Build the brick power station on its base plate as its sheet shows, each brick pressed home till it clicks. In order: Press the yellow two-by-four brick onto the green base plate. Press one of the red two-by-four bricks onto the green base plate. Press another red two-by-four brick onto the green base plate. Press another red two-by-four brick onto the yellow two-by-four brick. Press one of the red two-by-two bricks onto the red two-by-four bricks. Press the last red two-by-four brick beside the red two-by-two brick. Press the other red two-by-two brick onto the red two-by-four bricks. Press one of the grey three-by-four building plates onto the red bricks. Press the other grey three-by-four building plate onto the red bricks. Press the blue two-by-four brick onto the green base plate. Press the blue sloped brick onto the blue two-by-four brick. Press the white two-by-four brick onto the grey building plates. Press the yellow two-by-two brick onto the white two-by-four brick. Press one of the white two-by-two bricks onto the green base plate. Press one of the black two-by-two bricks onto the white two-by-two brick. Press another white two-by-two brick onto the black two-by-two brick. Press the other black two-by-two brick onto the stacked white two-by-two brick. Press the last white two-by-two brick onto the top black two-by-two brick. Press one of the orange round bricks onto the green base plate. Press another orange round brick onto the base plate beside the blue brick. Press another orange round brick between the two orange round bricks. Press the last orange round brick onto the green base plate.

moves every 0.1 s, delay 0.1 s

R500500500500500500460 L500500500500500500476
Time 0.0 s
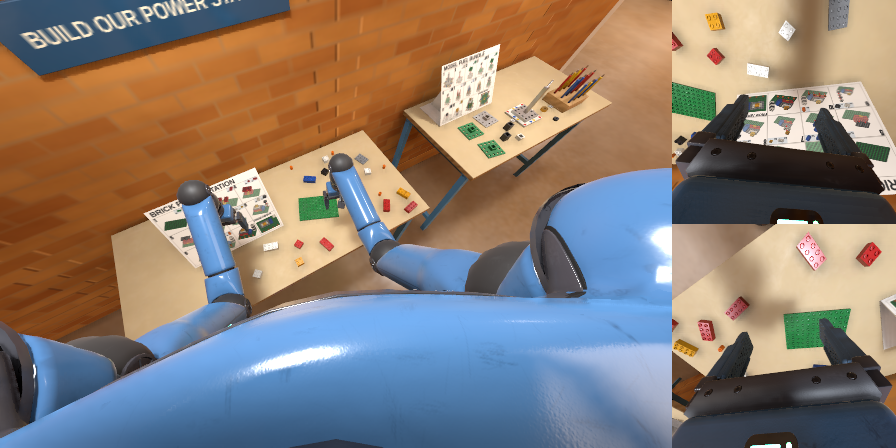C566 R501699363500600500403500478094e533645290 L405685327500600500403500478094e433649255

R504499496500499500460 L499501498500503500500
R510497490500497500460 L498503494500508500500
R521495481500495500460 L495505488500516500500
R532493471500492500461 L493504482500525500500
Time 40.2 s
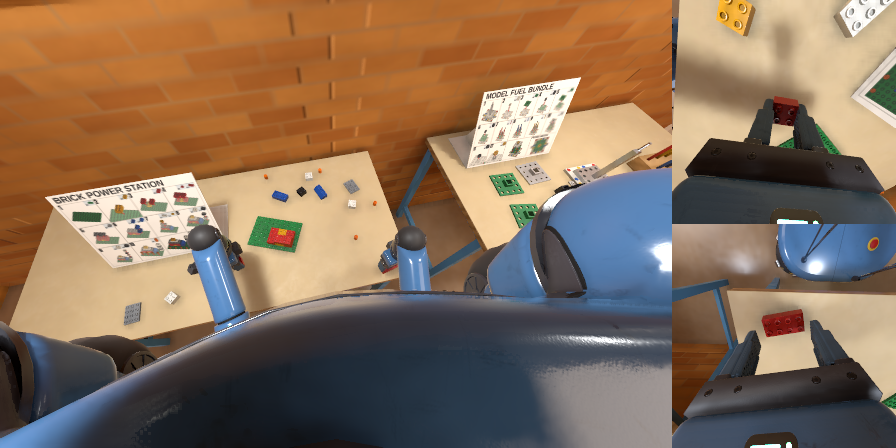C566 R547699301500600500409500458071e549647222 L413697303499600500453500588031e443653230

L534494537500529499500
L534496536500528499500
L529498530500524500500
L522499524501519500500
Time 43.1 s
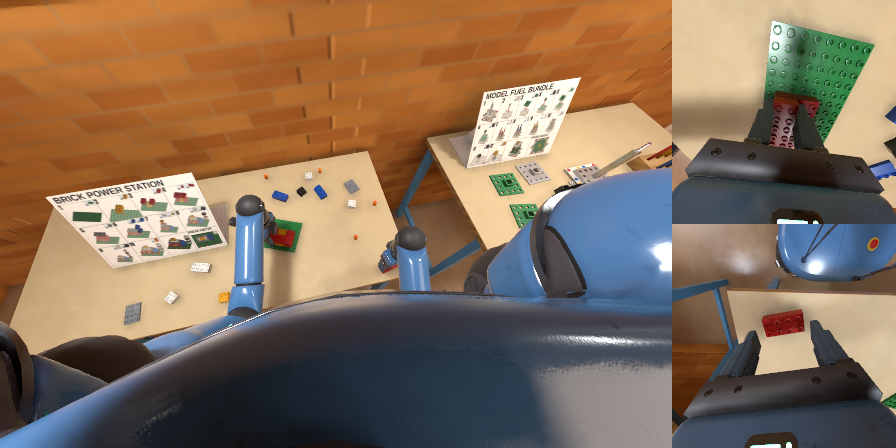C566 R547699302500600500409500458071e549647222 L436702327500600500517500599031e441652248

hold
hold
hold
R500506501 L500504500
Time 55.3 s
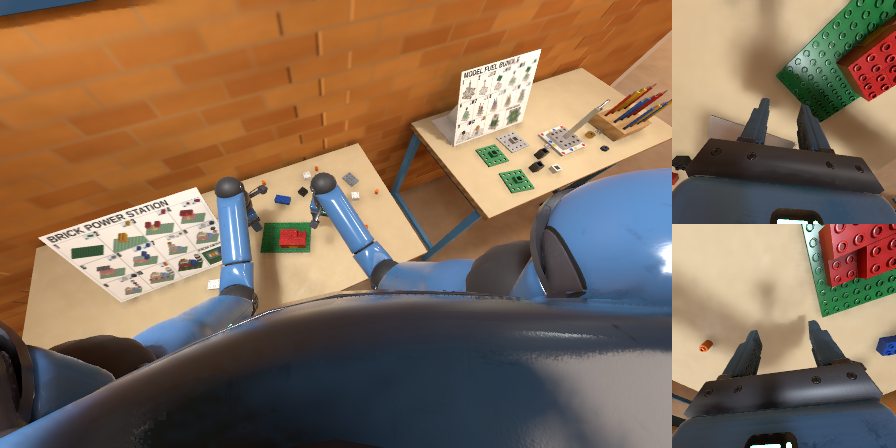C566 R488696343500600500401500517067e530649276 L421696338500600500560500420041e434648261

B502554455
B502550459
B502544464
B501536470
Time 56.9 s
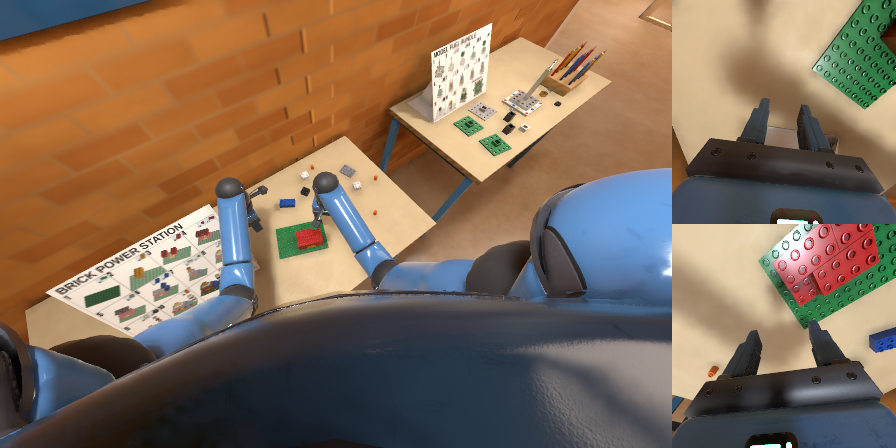C566 R491696343500600500401500517067e534649277 L421697338500600500560500420041e437648260

R516501505 L496506499488500516500
R508501503 L495504497484500522500
R504500501 L495501497485500521500
L496500497488500517500
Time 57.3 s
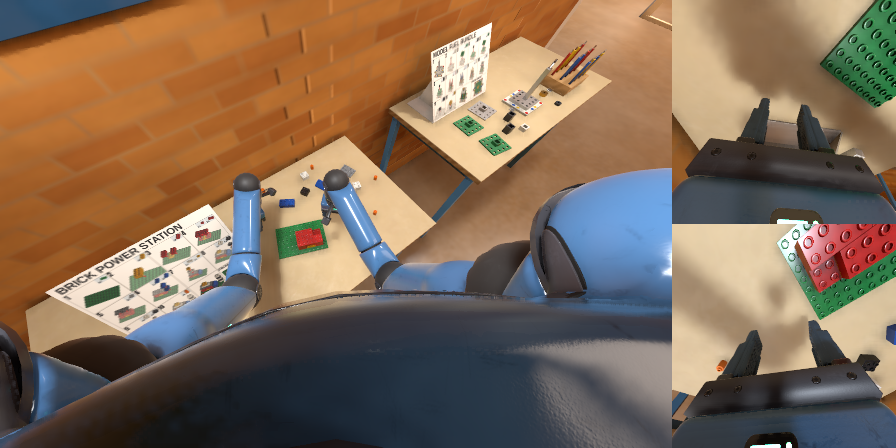C566 R498696346500600500401500517067e536650276 L419700337474594480560500420041e441644271

R500500500 L497500497492500511500
L497500497496500506500
L488502491
L477504483499500500500
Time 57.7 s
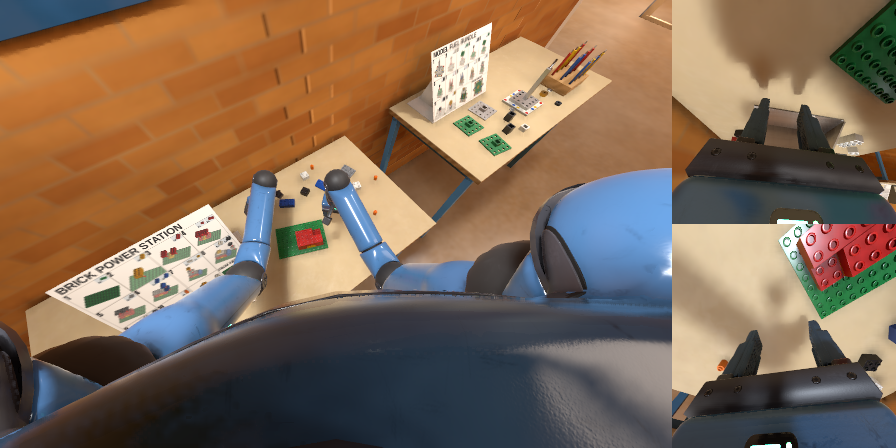C566 R498696346500600500401500517067e536650276 L418700336461587470561500420041e442642274

L467506474
L463507471
L471506478
L483503488
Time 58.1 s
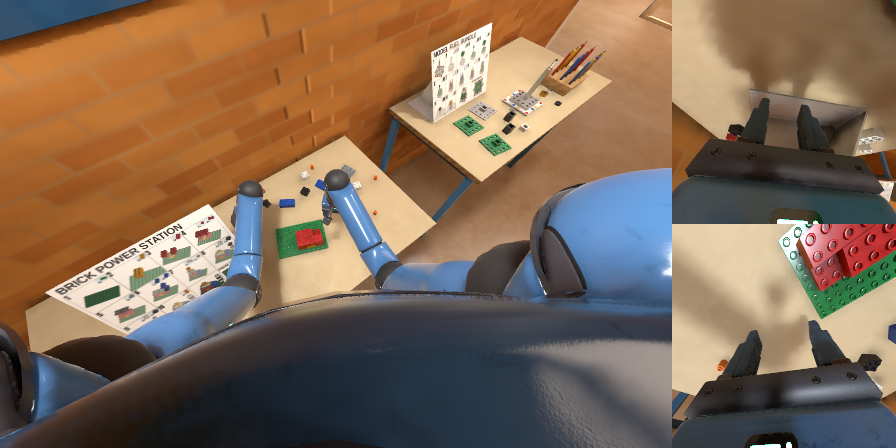C566 R498696346500600500401500517067e536650276 L403703325461587470561499421041e438647263

L493502495500500501500
L499502499
hold
hold
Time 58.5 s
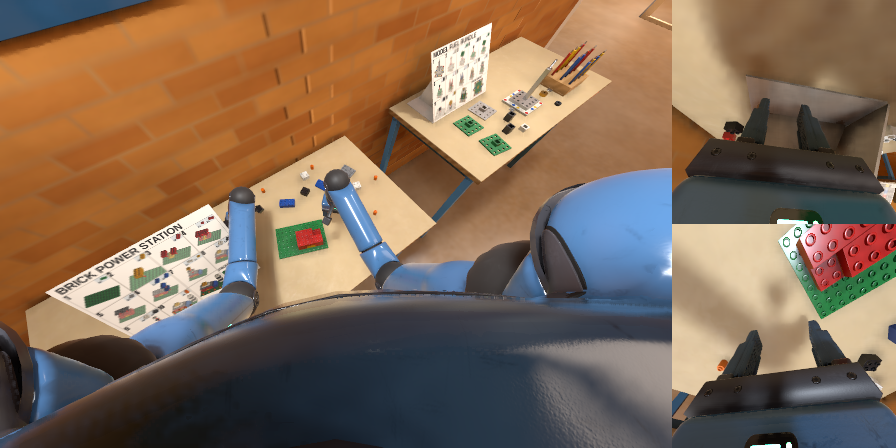C566 R498696346500600500401500517067e536650276 L400704323460587470561500420041e437647262

hold
L500504500
L501508500
L501508500
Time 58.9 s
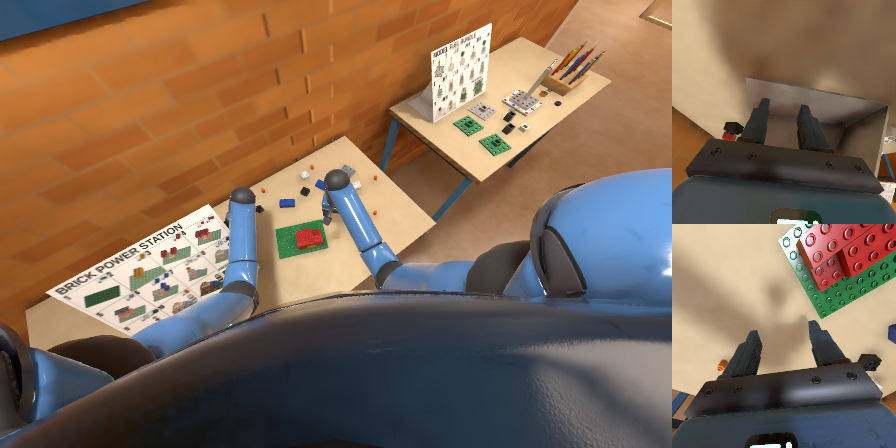C566 R498696346500600500401500517067e536650276 L400705323460587470561500420041e437647262

L500506500
L500504500
L500502499
L496502497
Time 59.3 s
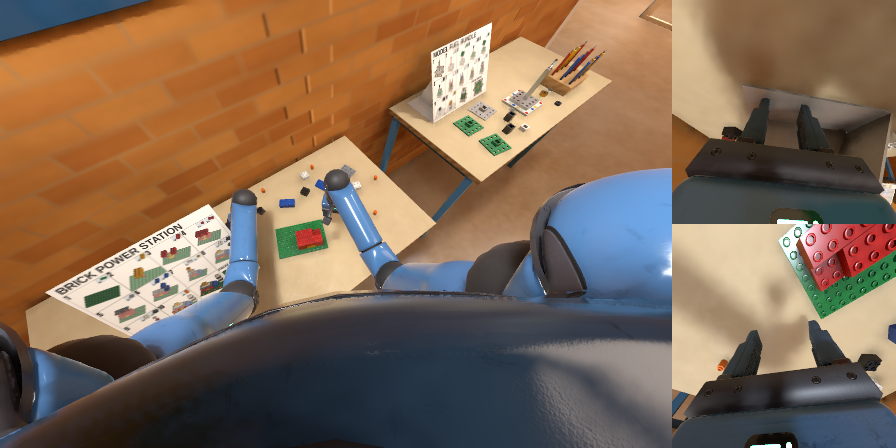C566 R498696346500600500401500517067e536650276 L400707323460586470561500420041e437647263

L492502493
L484502487
L478502482
L475502481
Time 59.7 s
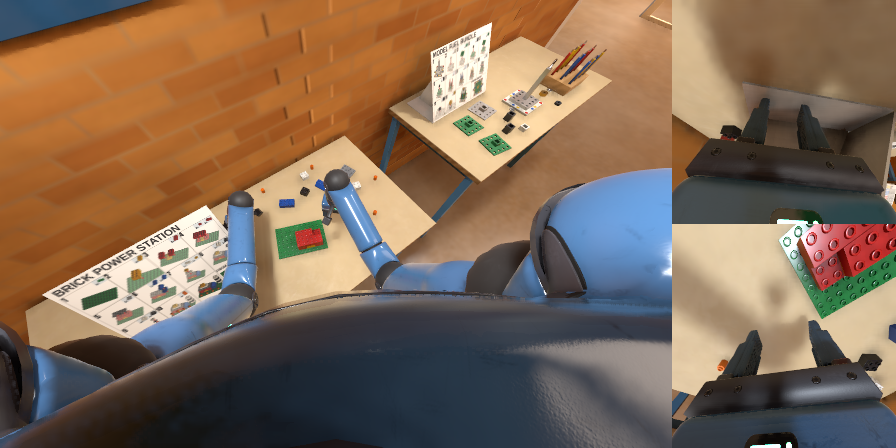C566 R498696346500600500401500517067e536650276 L396707319460587470561500420041e436648259

L475502481
L475502481
L476502481
L476502481
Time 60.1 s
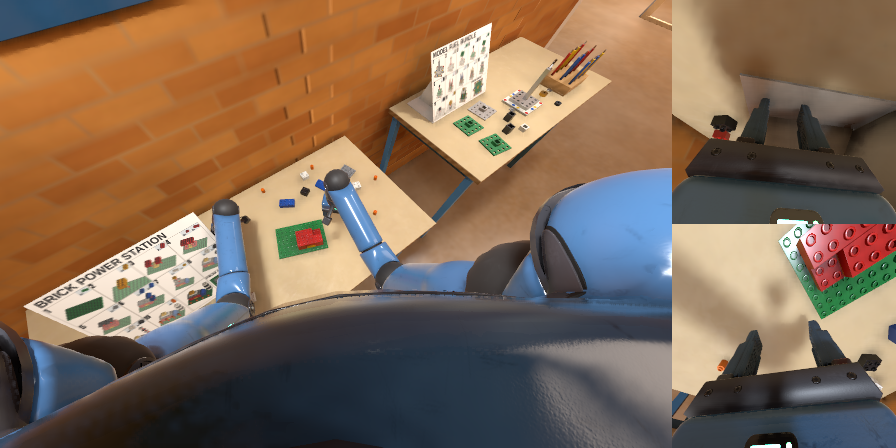C566 R498696346500600500401500517067e536650276 L387707313461587470561500421041e435650255

L476502481
L475502481
L475502481
L476502481
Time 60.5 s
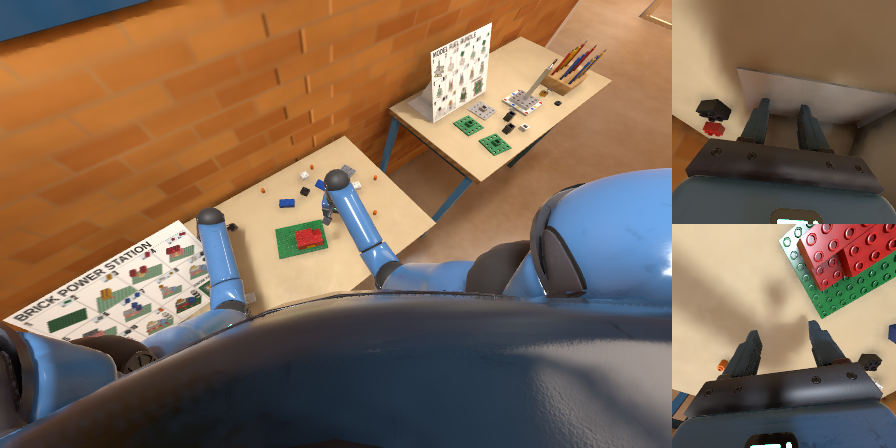C566 R498696346500600500401500517067e536650276 L376707305461587470561500421041e433651251

L476502481
L475502481
L476502481
L476502481
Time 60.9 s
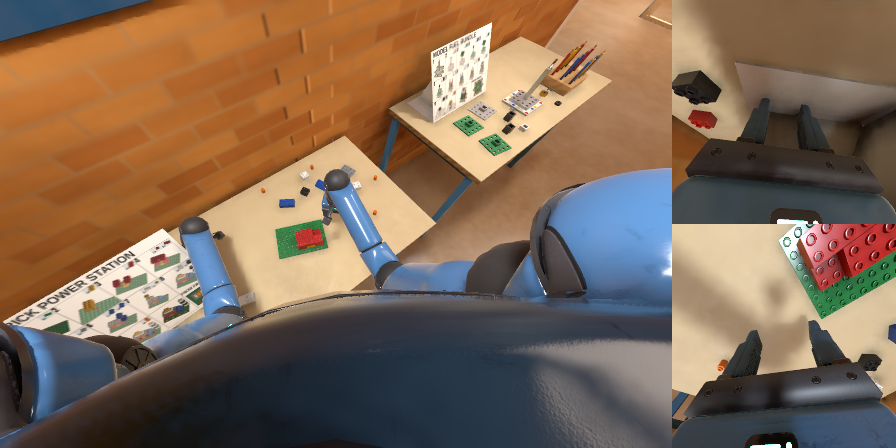C566 R498696346500600500401500517067e536650276 L366707297461587470561500420041e432651247

L475502482
L475502482
L476502482
L476502481
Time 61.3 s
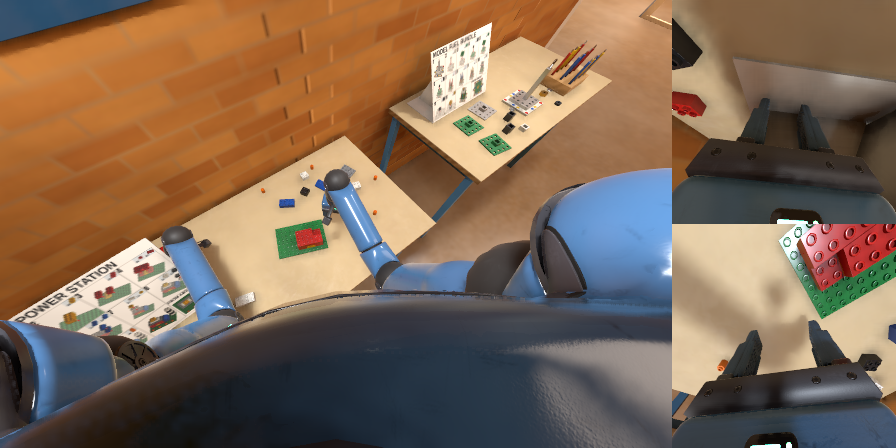C566 R498696346500600500401500517067e536650276 L354707288461587470561500420041e429651245

L475502481
L475502482
L476502482
L480502485
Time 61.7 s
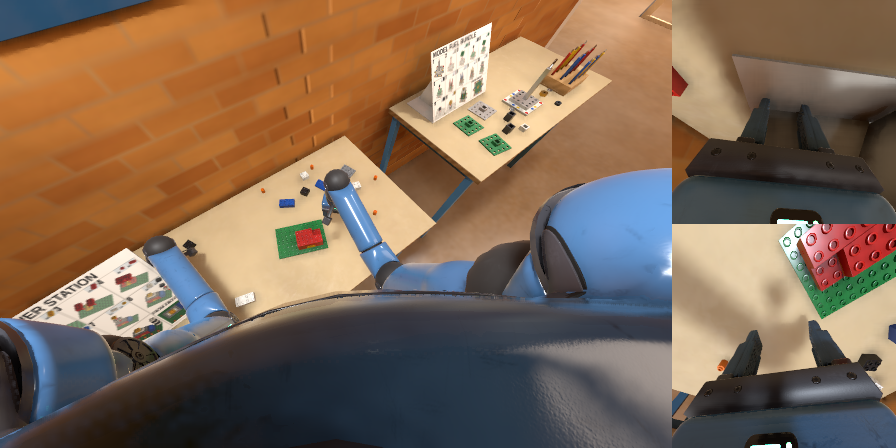C566 R498696346500600500401500517067e536650276 L344707280461587470561500421041e426651245

L484502488
L489502492
L494502496
L498500499
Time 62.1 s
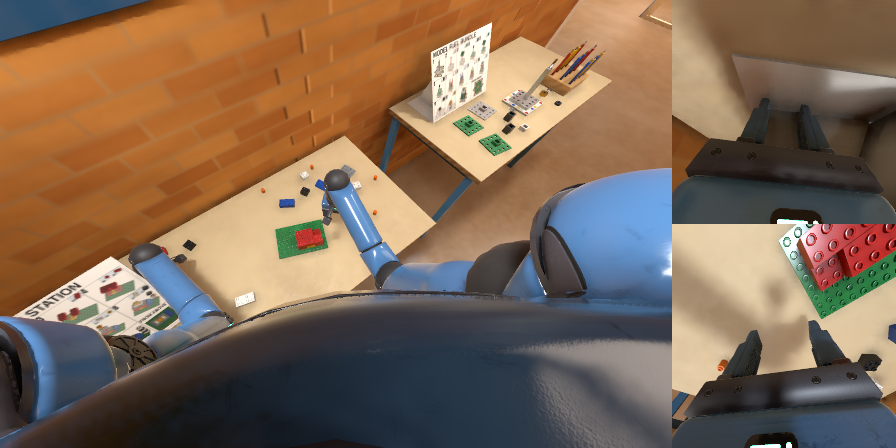C566 R498696346500600500401500517067e536650276 L339707276460587470561500421041e424650245

L500497500
L500492501
L500489501
L503491503501500498500
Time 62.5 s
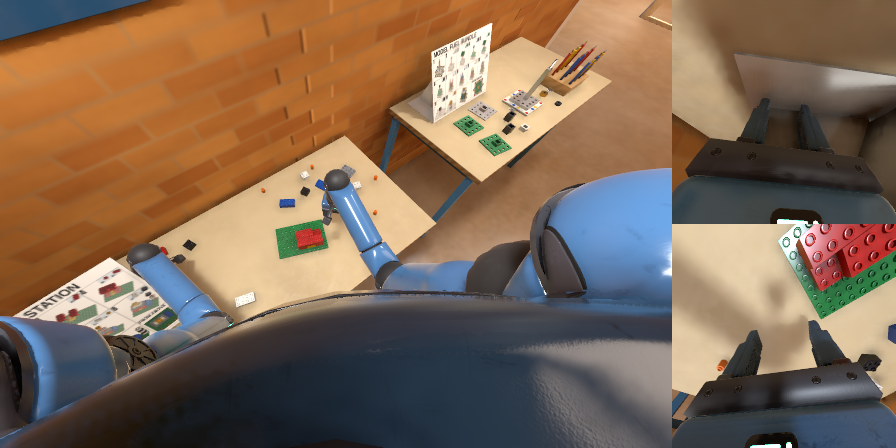C566 R498696346500600500401500517067e536650276 L339705276460587470561500420041e425650244

L508495506503500496500
L516496512507500491500
L524495518511500486500
L533491525515500481500
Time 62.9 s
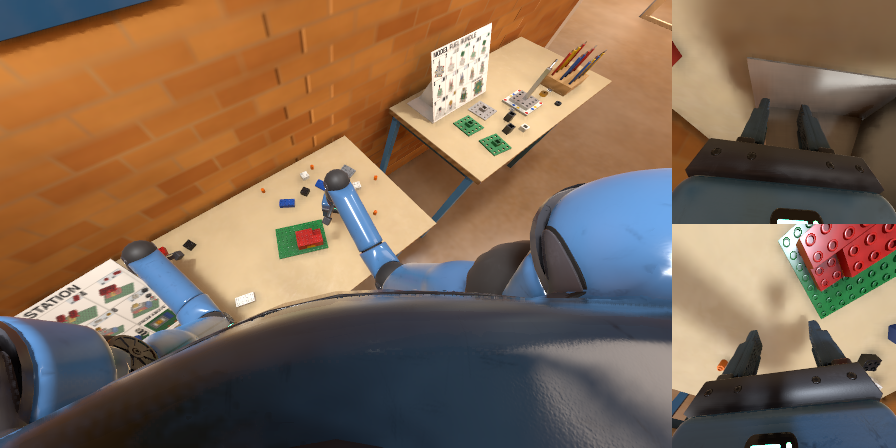C566 R498696346500600500401500517067e536650276 L343703279467591475561500420041e425650244

L539489529517500478500
L532491524514500481500
L521494516509500487500
L510497508505500493500
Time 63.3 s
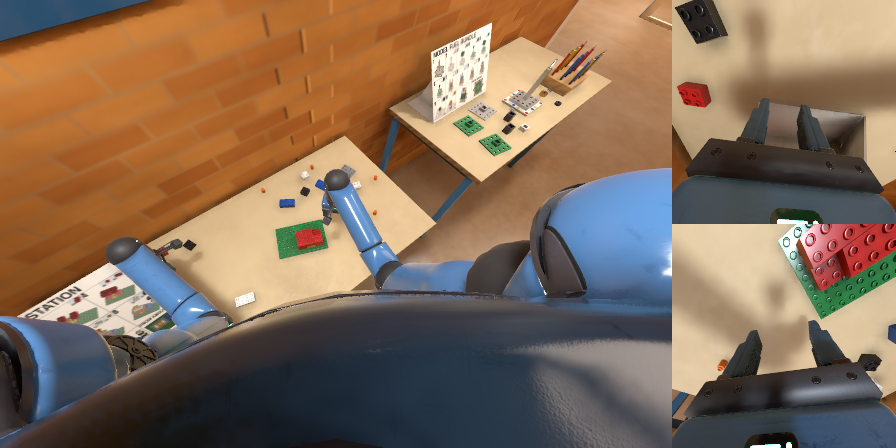C566 R498696346500600500401500517067e536650276 L358699291496600497560500420041e424650245

L503499502
hold
hold
L497502497495499506500
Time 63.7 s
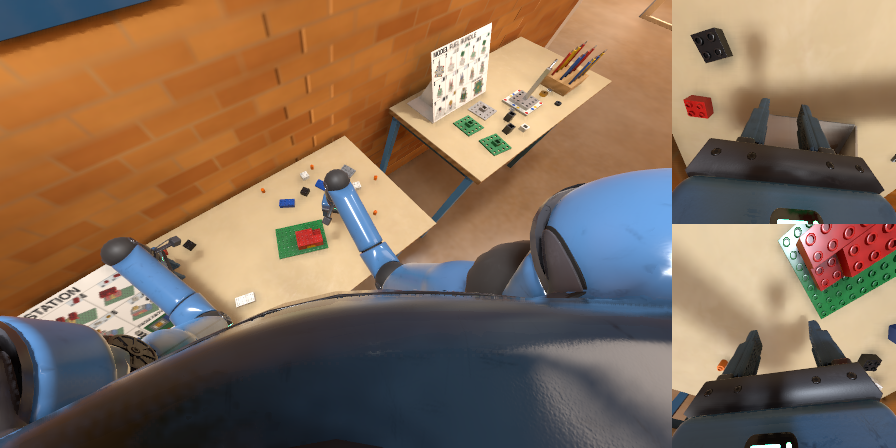C566 R498696346500600500401500517067e536650276 L360699292500600500560500420041e424650245

L493504493491499512500
L489505489488499515500
L486507485486499517500
L484508483487499517500
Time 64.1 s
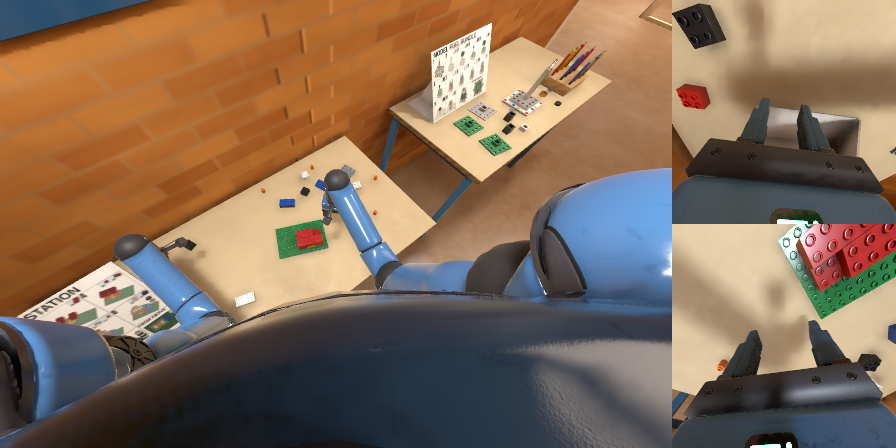C566 R498696346500600500401500517067e536650276 L357700289485598488562500421041e426651245

L485508483488499516500
L488507486491499512500
L491505490494499508500
L494503494497499504500
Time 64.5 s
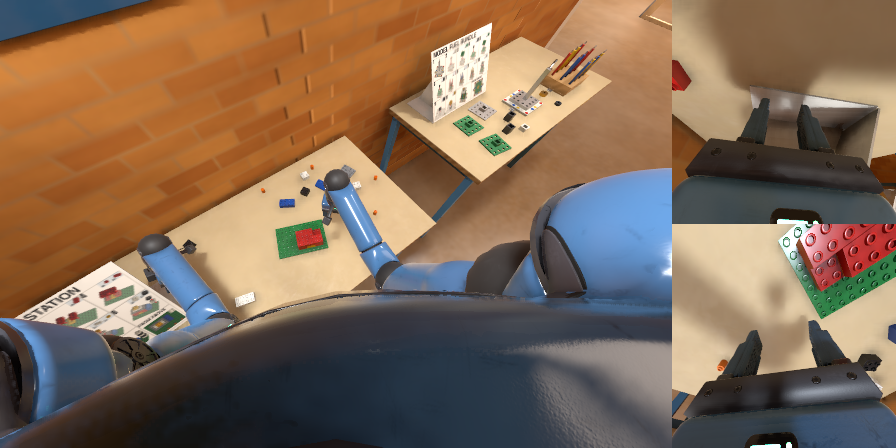C566 R498696346500600500401500517067e536650276 L350704281463588470563500422041e429651244

L497503497
L499505498
L500508499
L500508500
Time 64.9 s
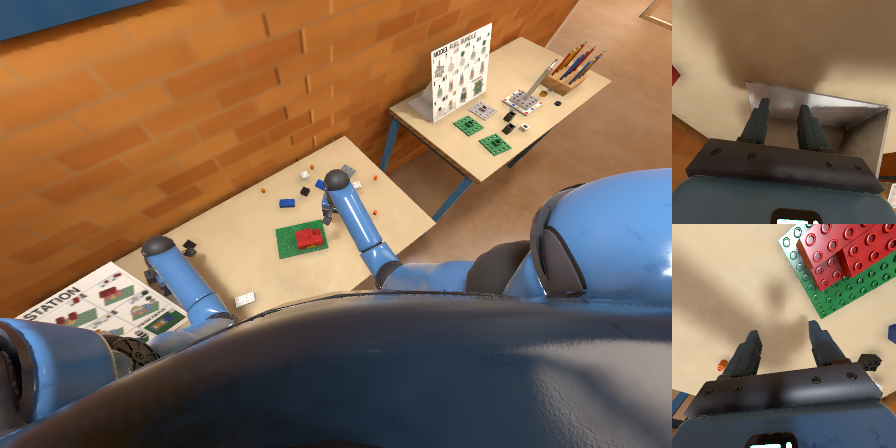C566 R498696346500600500401500517067e536650276 L349706280462587468564500423041e429651244

L500505500
L500504500
hold
L497504498
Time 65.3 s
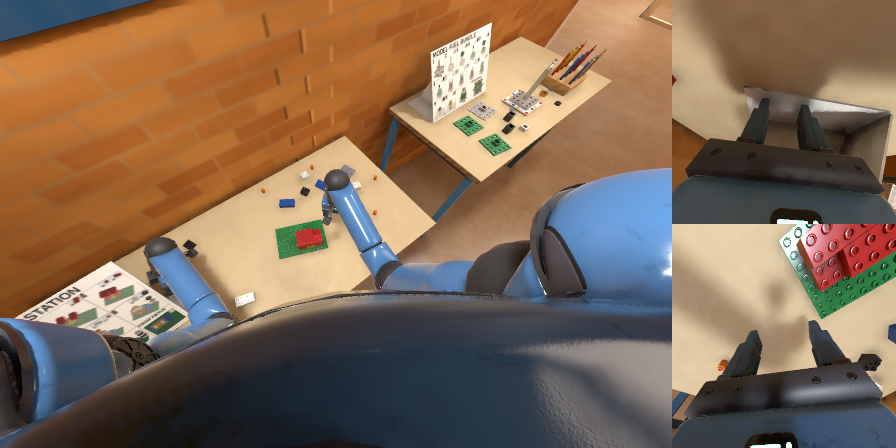C566 R498696346500600500401500517067e536650276 L348707280461587468564500423041e428651244

L494504495
L490504491
L487504488
L485504487
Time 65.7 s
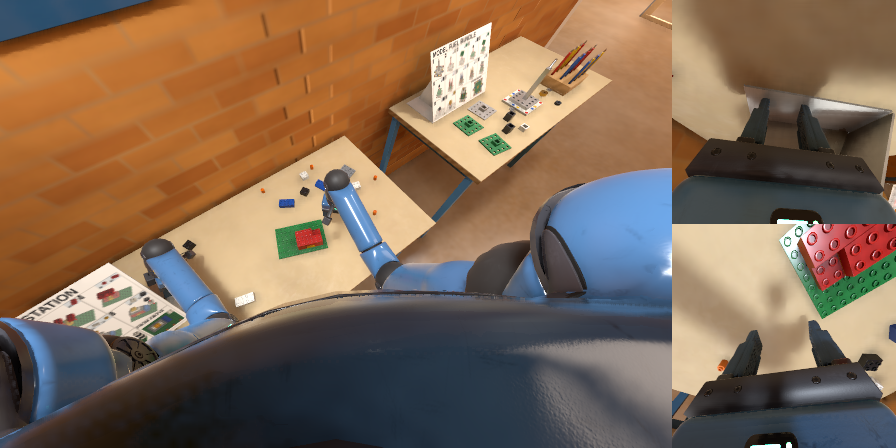C566 R498696346500600500401500517067e535650276 L345707278462587468564500423041e427651244

L485504487
R499499500 L489504489
L492504492
hold
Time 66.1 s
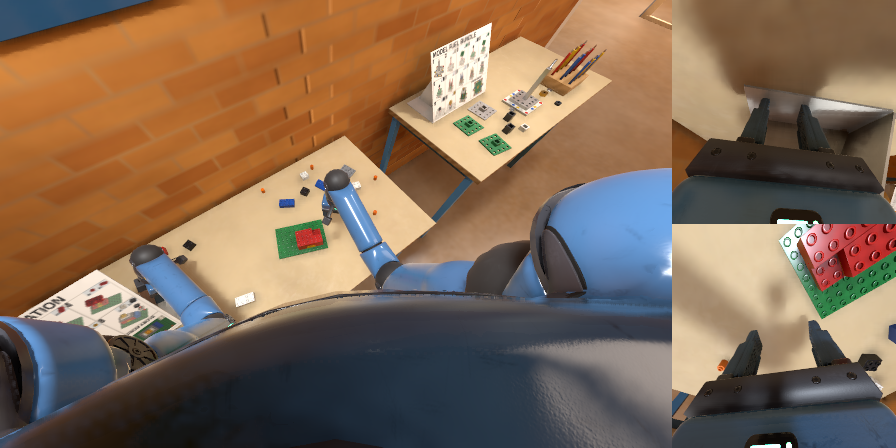C566 R498696346500600500401500517067e536650276 L340707274462587468564500423041e425651244

hold
hold
L499501498
L499497499
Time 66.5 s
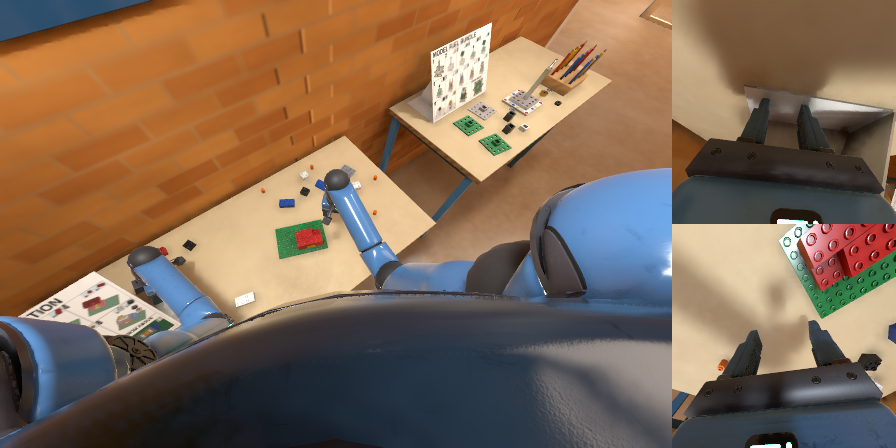C566 R498696346500600500401500517067e536650276 L340707273462587468564500423041e425651244

L499492502
L499488508
L499486520501500499500
L497486533503500496500
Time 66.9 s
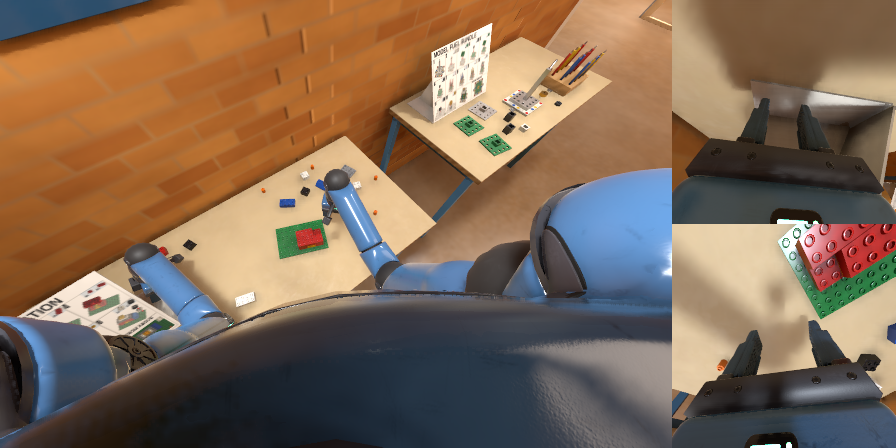C566 R498696346500600500401500517067e536650276 L340704276462587468564500423041e425651244

L495488544507500492500
L492490550510501488500
L489493551512501485500
L487495547513500484500
